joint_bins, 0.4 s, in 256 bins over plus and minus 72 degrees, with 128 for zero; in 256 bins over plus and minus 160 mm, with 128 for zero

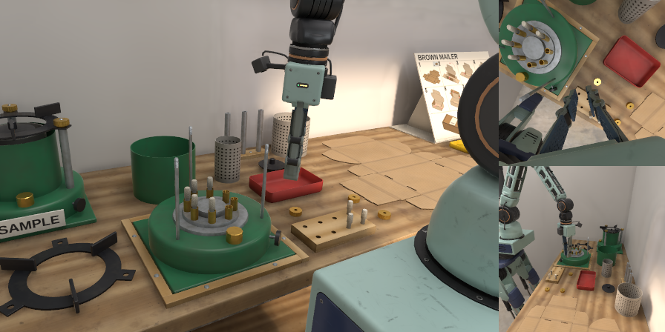R joints -7 18 -17 125 12 38 -68, 414 -48 129, 2 3 -100, 75 -66 -1, 22. Torso joints 407. Base. Camera -112 361 398, 79 -48 -39, -50 -87 5

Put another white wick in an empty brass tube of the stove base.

138 128 119 141 131 117 109 41 128 128 128 128
